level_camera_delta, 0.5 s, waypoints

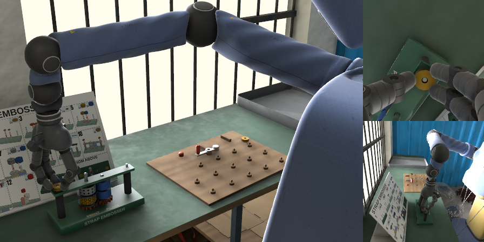R -333 626 1035, 0 100 -1, -90 1 43, 17, tips 0 -21 176, 15 18 177, -15 19 178. Camera 1581, 0 40 92, 100 0 0

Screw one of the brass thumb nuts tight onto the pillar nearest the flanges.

R500500501500475500504t500498500i500502500m500502500
